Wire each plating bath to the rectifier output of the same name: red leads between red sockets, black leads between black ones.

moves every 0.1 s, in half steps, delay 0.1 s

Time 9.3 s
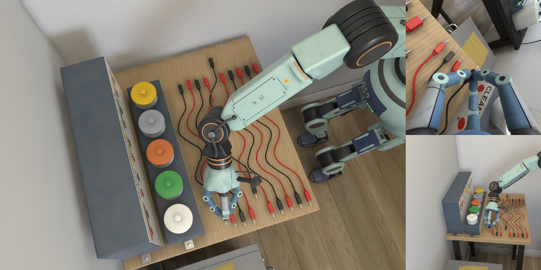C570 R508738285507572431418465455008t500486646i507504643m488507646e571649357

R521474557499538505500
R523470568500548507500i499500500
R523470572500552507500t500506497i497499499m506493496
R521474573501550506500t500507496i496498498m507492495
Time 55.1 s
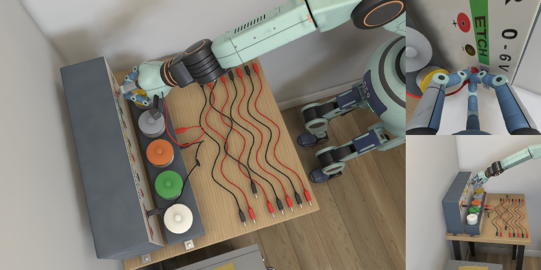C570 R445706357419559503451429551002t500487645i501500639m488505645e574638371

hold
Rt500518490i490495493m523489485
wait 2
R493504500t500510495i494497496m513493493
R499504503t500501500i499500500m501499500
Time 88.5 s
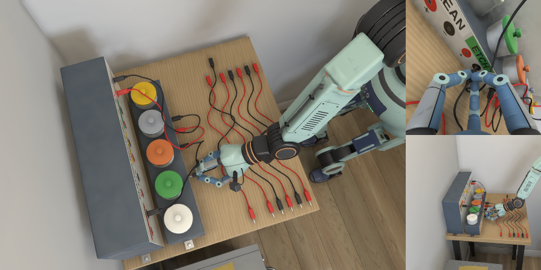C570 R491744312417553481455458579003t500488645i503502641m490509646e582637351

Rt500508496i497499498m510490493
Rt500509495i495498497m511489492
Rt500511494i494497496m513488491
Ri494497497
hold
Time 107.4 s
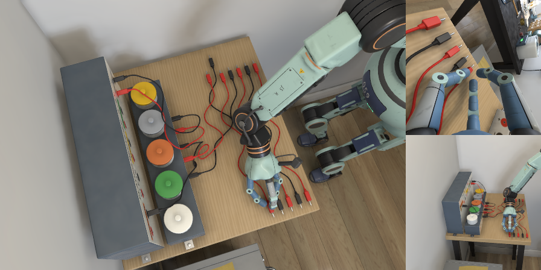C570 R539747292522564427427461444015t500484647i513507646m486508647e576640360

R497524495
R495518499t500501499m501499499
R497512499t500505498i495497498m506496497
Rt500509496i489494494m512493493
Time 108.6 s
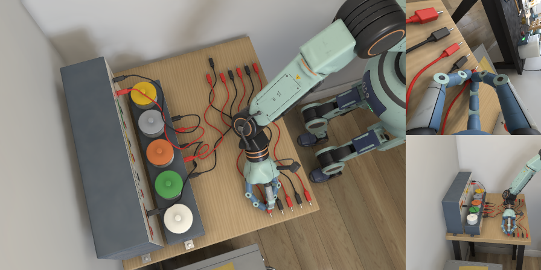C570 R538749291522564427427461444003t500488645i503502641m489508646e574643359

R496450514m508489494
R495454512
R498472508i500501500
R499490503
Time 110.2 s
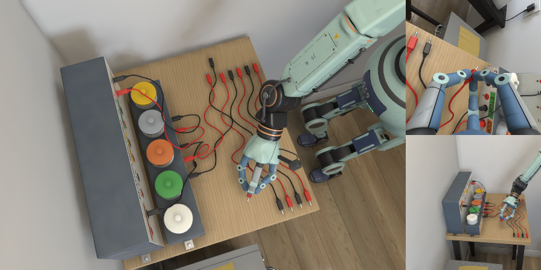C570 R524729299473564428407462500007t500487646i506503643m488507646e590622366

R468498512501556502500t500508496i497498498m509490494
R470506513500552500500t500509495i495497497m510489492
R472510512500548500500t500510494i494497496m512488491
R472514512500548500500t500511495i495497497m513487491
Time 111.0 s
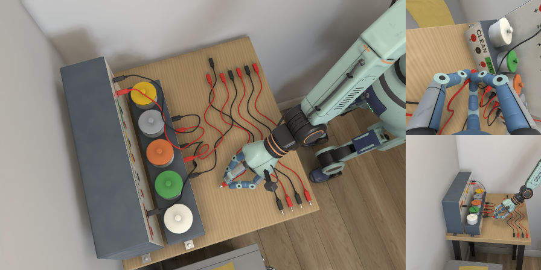C570 R510733305432564465432462563003t500487646i502501640m489507646e594622358

R460534502502532499500
R459538496500518500500t500510495i499499500m511488492
R460538491t500508496i502501501m508490494
R467530491
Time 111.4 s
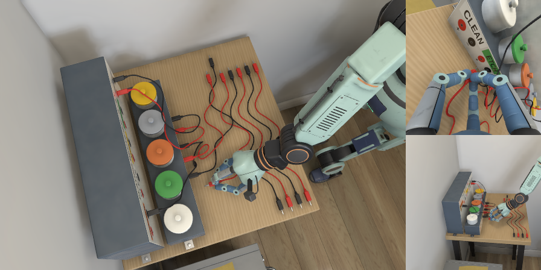C570 R502741305427565479445463575003t500487646i502501641m489507646e589630351

R484516496
Rt500507496i501501501m506491495
R500498500t500505498i503502502m504493497
hold
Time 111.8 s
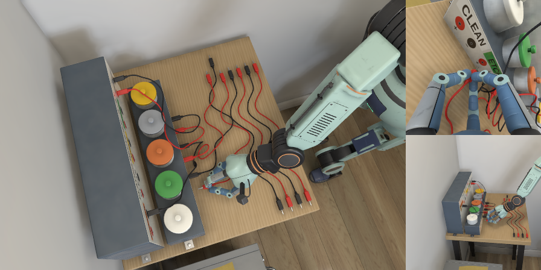C570 R498744304427565479445463575005t500487646i504502642m488507646e586634349

hold
R492498498502502499500
R484496496
R483496494501500497500
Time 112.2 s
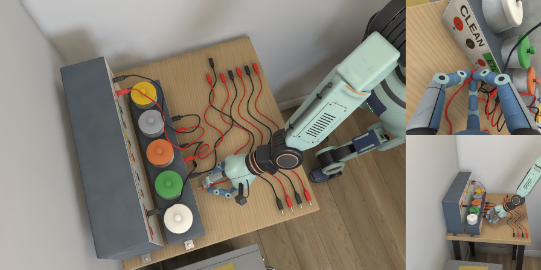C570 R497743304427565480446462575007t500487646i506504643m488507646e586634349

R485498495
R486500496
R487500498
R492500498
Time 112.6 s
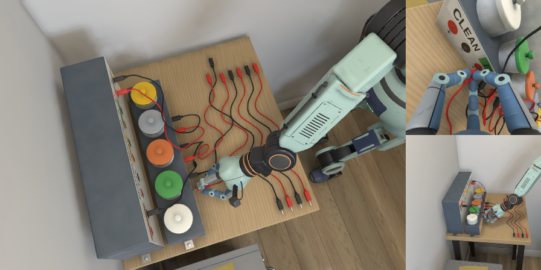C570 R494743303428566480445463575007t500487646i506504643m488507646e585636349

hold
Rt500507496i499499499m507493495
Rt500508496i497498498m508492495
Rt500509495i496497497m509491493
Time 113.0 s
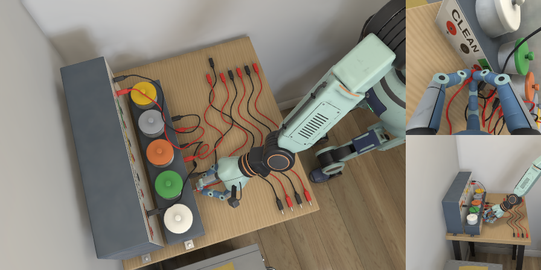C570 R493743303428566480445463575006t500487646i506503643m488507646e584636349

Rt500509495i495497497m510489493
Rt500511495i495497497m512488492
Rt500511494m512488491
R497500499t500513493i493496495m515487489
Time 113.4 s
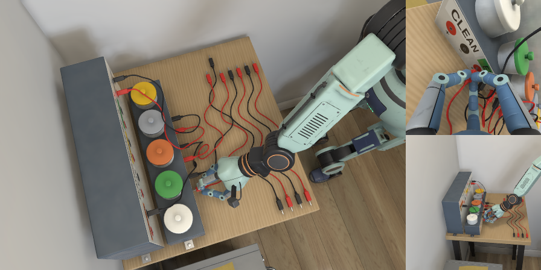C570 R493743303428566480445463575004t500487645i503501641m488507646e584636349

R493502500500500504500t500517490i489494492m520484485
R487504498498498508500t500516491i490495493m518485487
R486504496t500518490i489494492m520484485
R487504498499500503500m521484484
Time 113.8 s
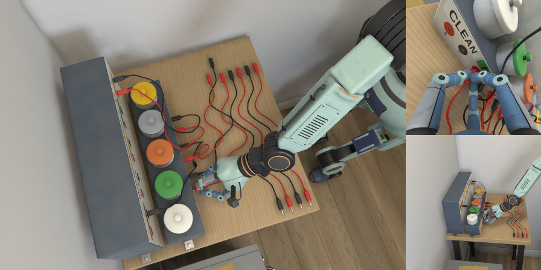C570 R492743302426564479446461575002t500488645i502501640m489506646e584637349

R486504496
R484504496
R485504497
R487502498
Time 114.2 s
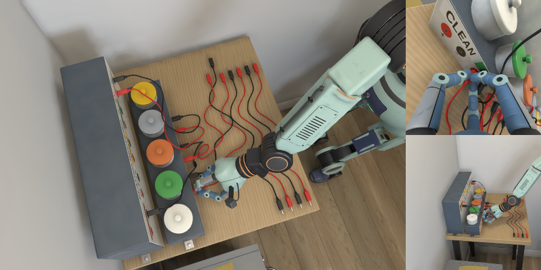C570 R491743302425563479446461575002t500487645i501500639m488506645e583638348

R486502496
Rt500518489i491495494
hold
hold
R493504500t500510495i496498497m511492493
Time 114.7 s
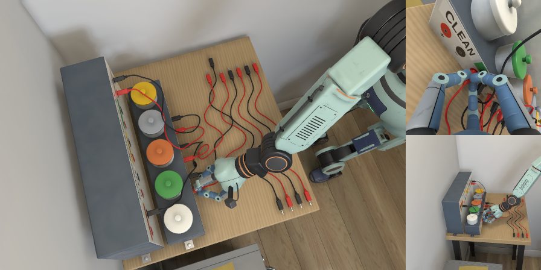C570 R491743302426563479446461575002t500487645i501500639m488506645e583638348

R498502501t500500501i499500500m501500500
R515496505t500498500i502501500m498501500
R534484511500502500500t500498500m498501500
R560468521500510500500t500499499
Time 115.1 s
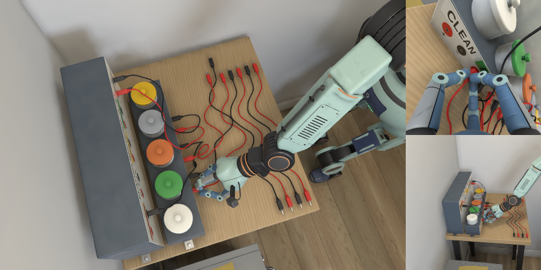C570 R493743303425563479446461575005t500485646i501500639m487507646e583637349

R575452530500518500500i504502502
R563448554500530500500t500499500i508505504m499501500
R542450577500544500500t500498501i510506506m498501501
R521458592501552497500i509506505m498502501
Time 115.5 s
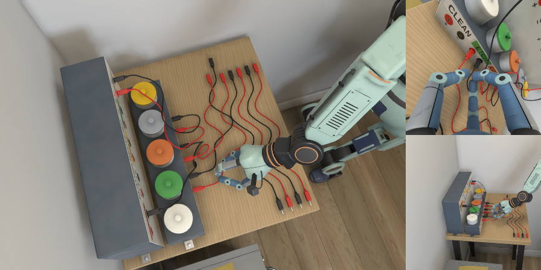C570 R506733312422563492460462583011t500484646i507504642m486508646e593626352

R506466598501556497500t500498501
R497472599502556499500i504502502
R495476595502556499500t500501500i502501501m501500500
R493484592502556499500t500506498i494497498m507496497
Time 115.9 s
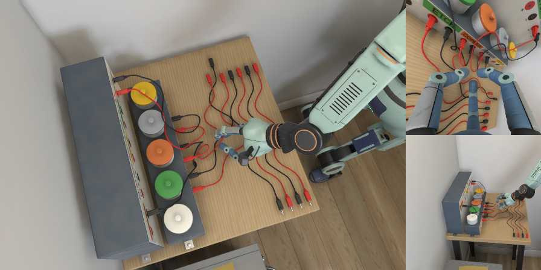C570 R507725334426563522495462592019t500482647i515508646m484509647e598620356

R492492590500556500500t500501500i500501500m501500500
R489502589500556500500t500507497i491495496m509495496
R487508586502556499500t500499501i501500501m499500501
R485516582502556499500t500505498i493496497m507496497
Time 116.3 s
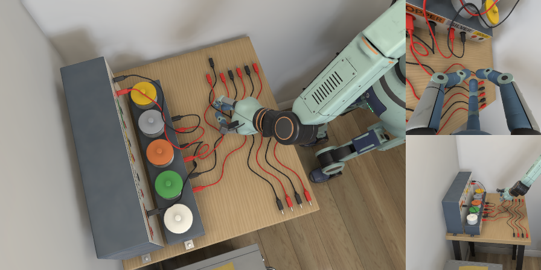C570 R506724354441564549532463587008t500487645i510506644m490506645e594622357

R486520580500554500500t500497502i504502503m496502503
R485522578500552500500i504502502m496502502
R485526573500550500500
R489540557500536500500
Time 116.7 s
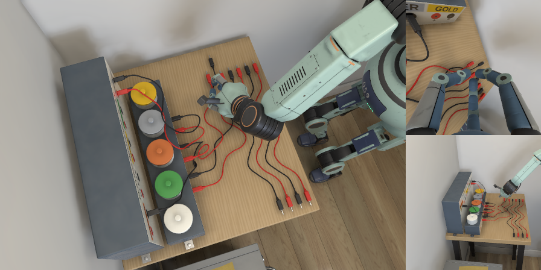C570 R503729372465564568563462568012t500485646i512507646m488507646e585630358

R493552536500522500500t500499500
R495556519
R496552509
R498532504
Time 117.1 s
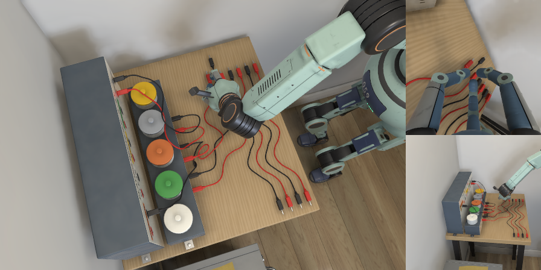C570 R502740379476565572572462558015t500484647i514508647m486508647e576640359

R501512502
hold
hold
R499500498
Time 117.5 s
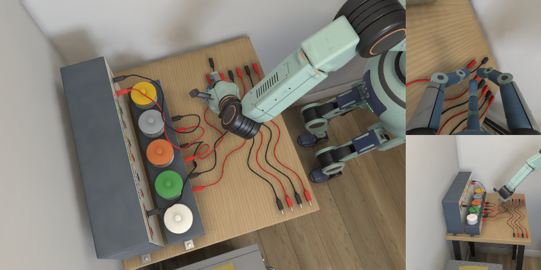C570 R502743380475565572572463558015t500484647i514508647m486508647e575642359

hold
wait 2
R494508517500502500500
R488516535
R486518543502502499500
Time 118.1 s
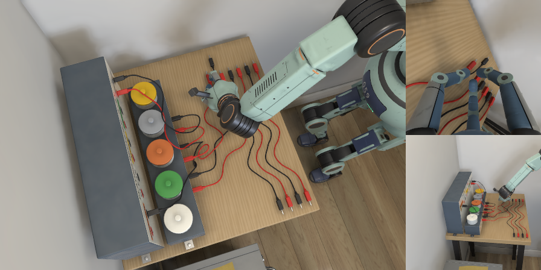C570 R501744382476565572573463558015t500484647i514508647m486508647e574642359

R488518539503502501500
R492522526
R496526514
R498526504
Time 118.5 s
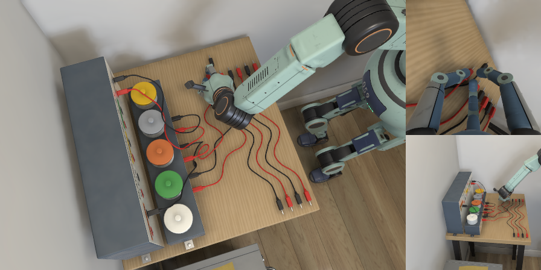C570 R499748389477564573573462556015t500484647i514508647m486508647e571646362

R497518499
R497510499
R500506500
hold
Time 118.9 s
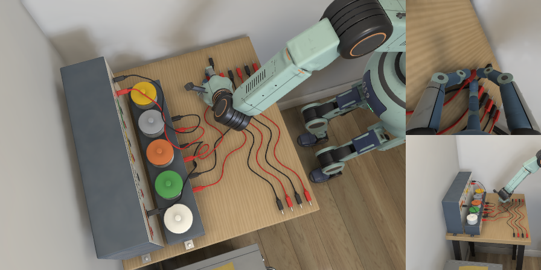C570 R498751389476563574574462556015t500486646i514508647m487509647e570648362

Ri499500500m500498500
R500506500499500498500t500504499i493496497m506495497
Rt500509496i487493493m512491493
Rt500512494i484491490m516489490
Ri489494493m514489491
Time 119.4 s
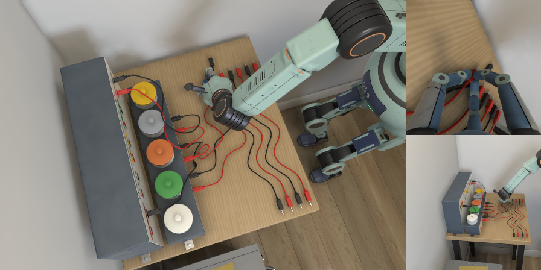C570 R498751389477564573573462556005t500488645i505503643m490509646e570649362

R503504501t500509496i494496496m513490492
Ri494496497m513489492
Rt500510495i493496496m513489491
hold
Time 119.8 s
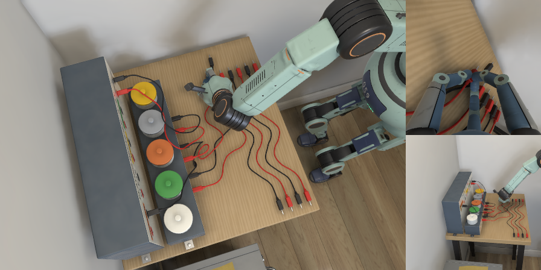C570 R498751389477564573573462556004t500488645i504503642m490509646e570649362

R501494502
R500482500
R501466495t500508496i495497497m512490492
R503454489t500506497i498499499m509491494
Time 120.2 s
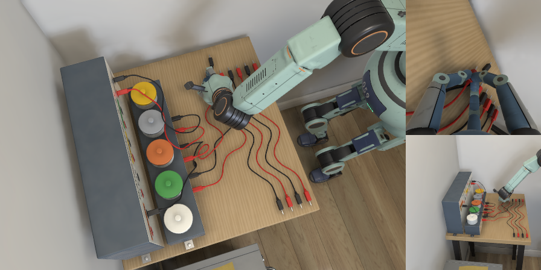C570 R498749389477564573573462556003t500488645i503502641m490509646e570647362

R504448486
R505454488t500507497
R502472492
hold
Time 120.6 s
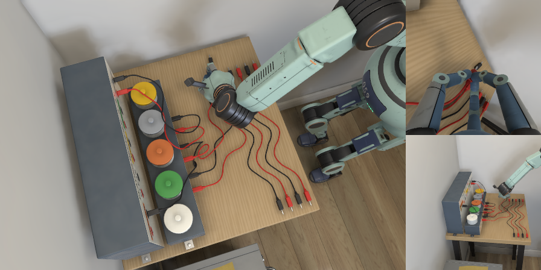C570 R499739386476564573573462557003t500488646i503502641m490509646e574641362

R500500500
hold
R502498496
R506482474501490502500
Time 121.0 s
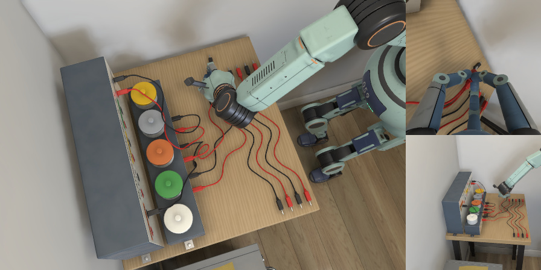C570 R499738386477564573573462556003t500488646i503502641m490509646e575641362

R511464447501476502500
R520444422503464501500
R525434407503458501500
R524428398503456501500
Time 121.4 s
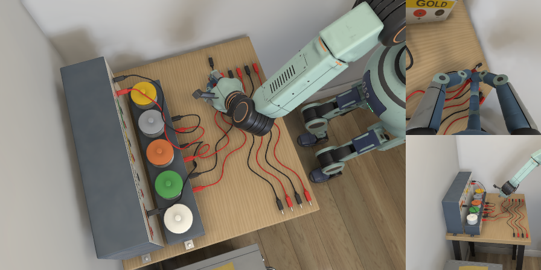C570 R502729373462563568561462569003t500488646i503502641m490509646e581633359

R523430399503456501500t500508496m510491494
R517436398501456502500m509492494
R511440395501454502500t500509495i497498498m511491493
R502446391502454503500t500508496i497498499m510491494
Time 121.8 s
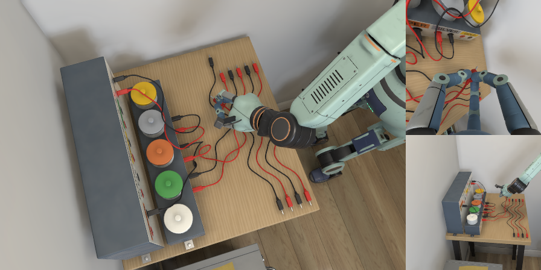C570 R506715350441561552535461585003t500488646i503502641m490509646e595622357

R493456388502454503500t500509496i496498498m511490493
R484464384502452503500t500510495i494497497m513489492
R477474384502454503500t500511494i494496496m514489491
R467482383500454504500
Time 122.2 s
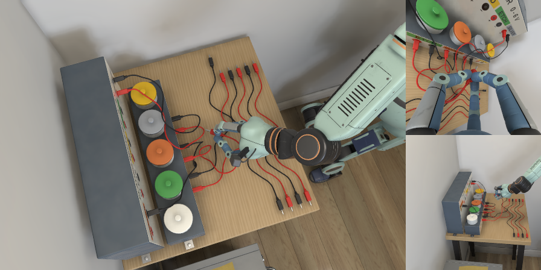C570 R504705325424558530505459591003t500488646i503502642m490509646e602618355

R459490385500454504500
R455494385500456504500
R453498386499456505500
R453500386499456505500
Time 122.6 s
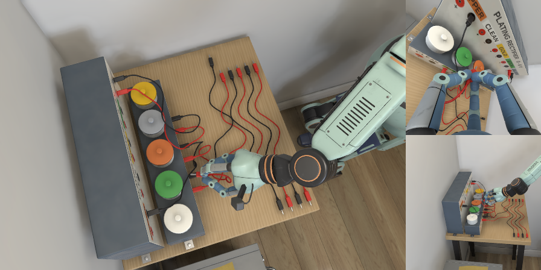C570 R495703299417556504476458588003t500488645i503502642m490509646e600622350

R453500395499460505500
R451506420498470504500
R450514446498480501500
R451520468498490501500
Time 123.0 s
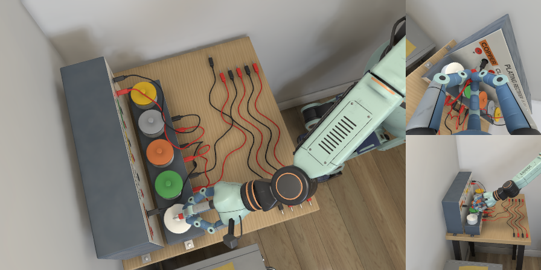C570 R485703278417554483456457579003t500488645i503502642m490509646e594630344

R454522485
R471516494t500509495i496498497m511490492
Rt500507496i497499498m509491493
Rt500507497i498499499m509491494
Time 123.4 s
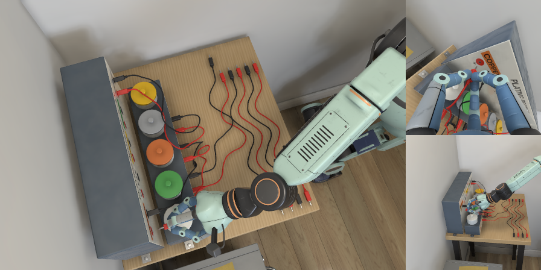C570 R478707274418553481454458578003t500488645i503502642m490509646e588638340

hold
hold
hold
R492500498499500503500
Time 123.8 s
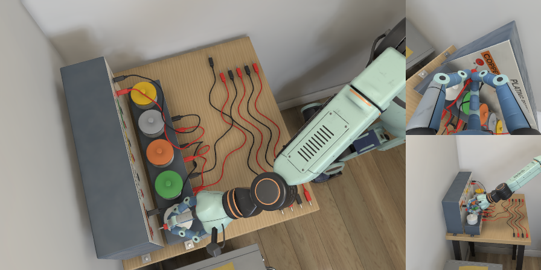C570 R478707274418553480454458578003t500488646i503502642m490509646e588638340

R485500495
R484500496
R485500497
R486498496
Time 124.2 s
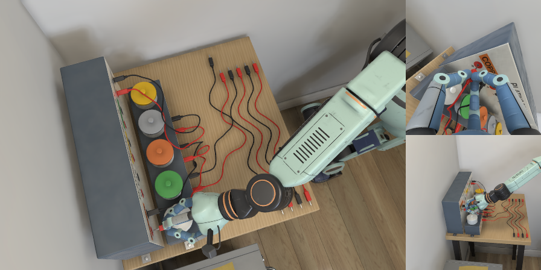C570 R475707274417552480455457578003t500488646i503502642m490509646e587640340

R488500495
R492500498
Rt500508496
Rt500509495i496498497m511490492
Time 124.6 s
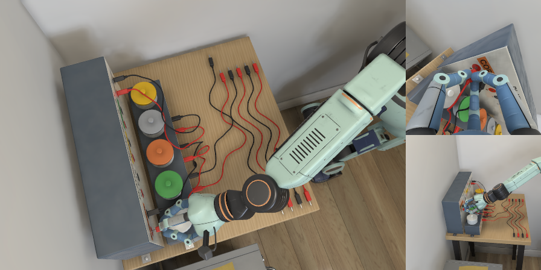C570 R473706273417552480455458578003t500488646i503502642m490509646e586642339

Rt500511494i494497496m513489491
hold
hold
R492502498t500516491i488493491m520485485
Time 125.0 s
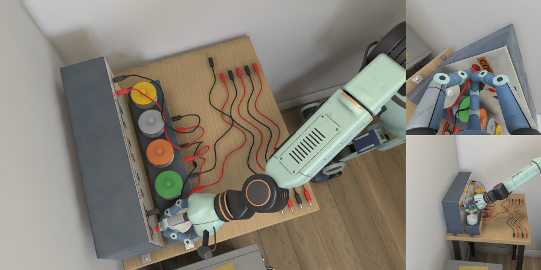C570 R473706273417552480455458578003t500488645i503502641m490509646e586642339

R486500496500502500500t500517490i486492490m521484484
R484502496
R486502496t500517490m522484483
R485504497i488493491
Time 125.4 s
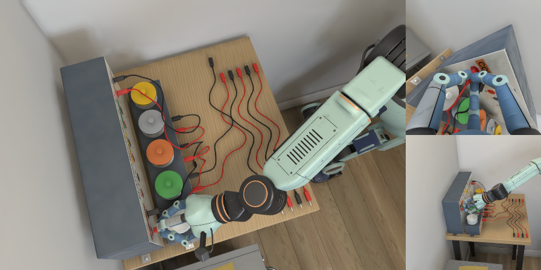C570 R472706272417552481455458579001t500489645i501501641m490508646e585644338

R482506497
R482508497
R480508498i488493491
hold
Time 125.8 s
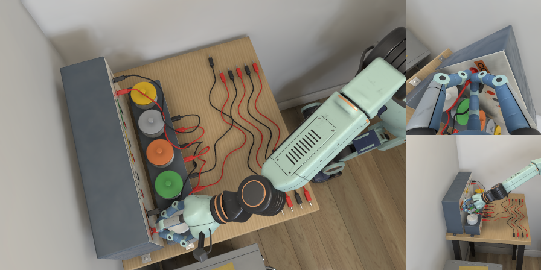C570 R471706272417552481455458579001t500489645i501501640m490508646e584645338

hold
R487506498
hold
Rt500513493i491495494m518488488
R491506501t500504498i497498498m506496497
R499504503t500499500i501500500m499500500
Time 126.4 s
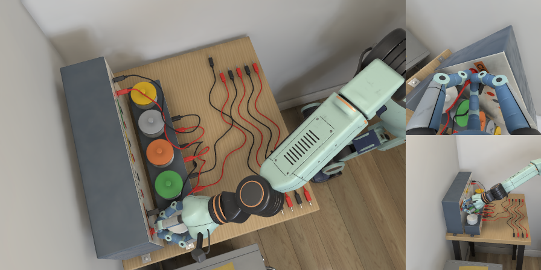C570 R470706272417552481455458579001t500489645i501501640m490508646e584646338

R516498507500502500500t500497500i503502500m497501500
R538490513502504499500m497501500
R567480524501510497500
R588476537499518498500i504503502
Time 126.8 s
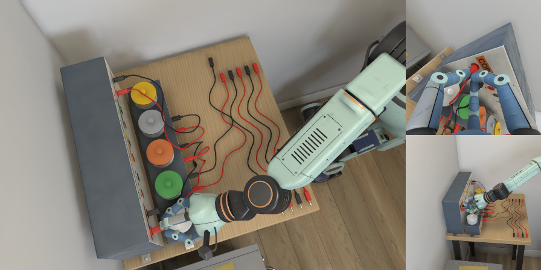C570 R476705274417553483457457580007t500485645i503502640m487509646e586641339

R587484563501528497500t500498501i508504504m498500500
R574492589501538495500t500497501i509505505
R559500607500542493500i508504504
R552504613500544493500i506503503m499500501
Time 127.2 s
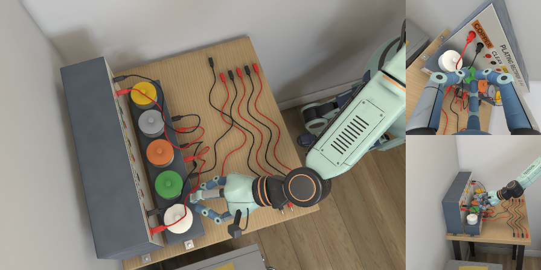C570 R493702290416554501474459587015t500483646i511506644m485509646e597627344

R549506617500546493500
R547508618500548493500
R543514618499548494500
R536522618499550494500m501499499
